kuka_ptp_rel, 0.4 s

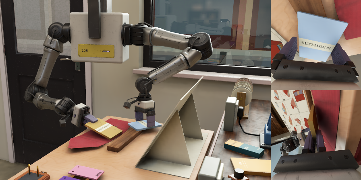R joints 21 17 -55 99 63 -28 52, 436 95 865, 30 91 -28, -9 -26 -96, 8. L joints 84 64 -124 125 56 -63 22, 363 322 860, 8 7 -99, -77 -63 -11, 94. Torso joints 382. Base. Camera 1654 518 1331, -95 -18 -24, -19 98 1

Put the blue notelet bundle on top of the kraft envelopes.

R: PTP_REL {A1 -0.10, A2 -0.03, A3 -0.13, A4 -0.21, A5 0.18, A6 0.23, A7 -0.32}
R: GRIP(5.8)
L: PTP_REL {A1 -0.10, A2 0.05, A3 0.28, A4 -2.97, A5 7.12, A6 2.91, A7 -5.80}
